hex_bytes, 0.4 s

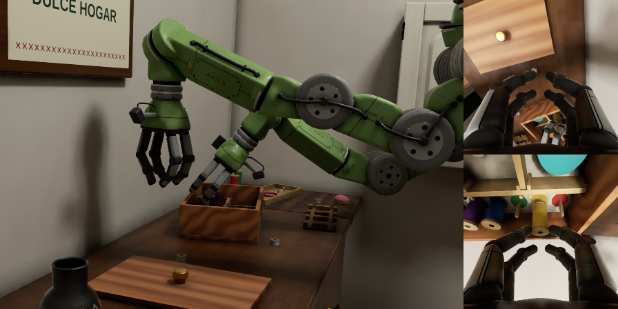R -61 264 1239, -60 80 6, -10 0 -99, 24, tips 19 -20 147, 18 20 147, -18 15 145, -18 -13 145. L -121 190 1004, 0 100 0, -82 0 58, 13, tips 18 14 146, 18 -15 146, -18 -15 146, -18 14 147. Base. Camera 359, 1 14 99, 100 -5 0

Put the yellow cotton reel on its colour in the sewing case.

8557FE867800800800ECD800800800800800800800800800800800800800800800800800800E6C800800800800800800800800800800800800800800800
